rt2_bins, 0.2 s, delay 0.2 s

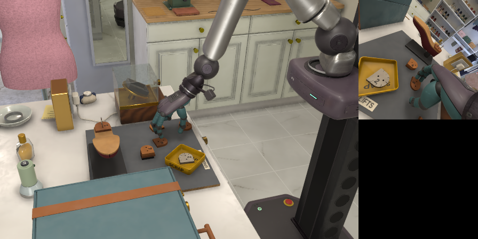R 557 -49 56, 2 -1 -100, 100 5 2, 51, tips 15 14 124, 24 79 125, 7 79 125, -10 40 65, -21 39 59. Camera 815 889 734, -25 -80 -54, -96 28 2

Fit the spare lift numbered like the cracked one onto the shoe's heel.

0 132 110 123 128 129 132 121 128 128 128 128 128 128 128 128 128 128 128 128 128 128 128
